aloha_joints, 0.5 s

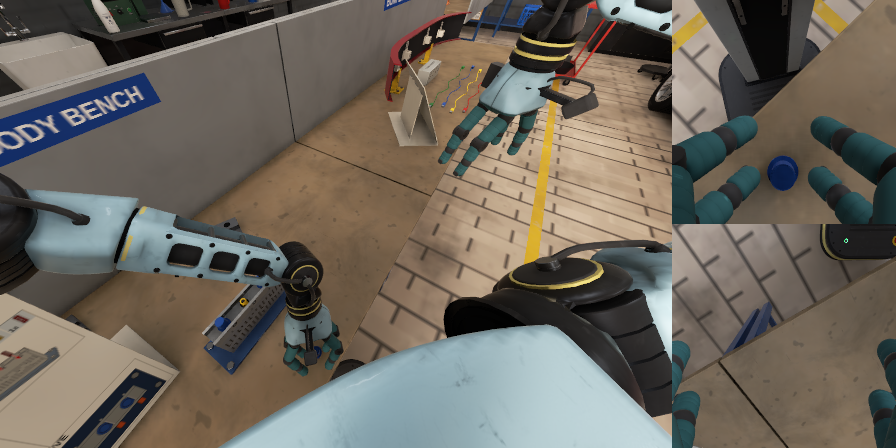R joints 34 121 -14 116 -57 98 105, 314 -421 328, 0 0 -100, 0 100 0, 112, tips 19 -66 131, 19 66 131, -19 66 131, -19 -66 131. L joints 108 -5 -124 109 -48 56 161, 193 -26 48, -45 12 -89, 26 97 0, 32, tips 19 24 131, 19 -24 131, -19 -24 131, -19 24 131. Torso joints 695. Base. Camera 119 -36 568, 55 -27 -79, -45 -90 0
[1.883, -0.094, -2.164, 1.910, -0.842, 0.969, 2.810, 0.29, 0.019, 0.024, 0.131, 0.019, -0.024, 0.131, -0.019, -0.024, 0.131, -0.019, 0.024, 0.131, 0.591, 2.112, -0.248, 2.022, -0.988, 1.714, 1.837, 1.00, 0.019, -0.066, 0.131, 0.019, 0.066, 0.131, -0.019, 0.066, 0.131, -0.019, -0.066, 0.131, 0.695, 0.000, 0.000, 0.000]

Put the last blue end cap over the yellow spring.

[1.866, -0.103, -2.179, 1.898, -0.848, 0.955, 2.807, 0.17, 0.019, 0.014, 0.131, 0.019, -0.015, 0.131, -0.019, -0.016, 0.131, -0.019, 0.016, 0.131, 0.591, 2.112, -0.247, 2.022, -0.988, 1.714, 1.837, 1.00, 0.019, -0.066, 0.131, 0.019, 0.066, 0.131, -0.019, 0.066, 0.131, -0.019, -0.066, 0.131, 0.695, 0.000, 0.000, 0.000]
